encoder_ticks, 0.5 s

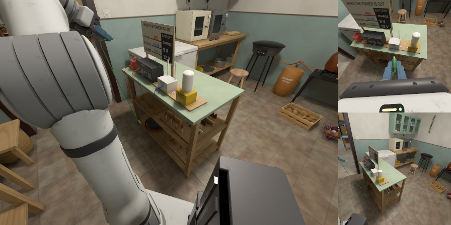R joints 40 4 73 -44 82 67, 330 -429 1264, -23 -71 -66, -95 32 -2, 12. Torso joints 328. Base. Head -75 40. Camera -55 68 1369, 20 -74 -64, -97 -26 0
2504,2097,2880,1544,2986,2812,12,328,0,0,2048,1195,2504

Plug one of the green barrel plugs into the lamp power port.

2506,2096,2881,1545,2985,2811,0,328,129,-9,1906,1197,2504
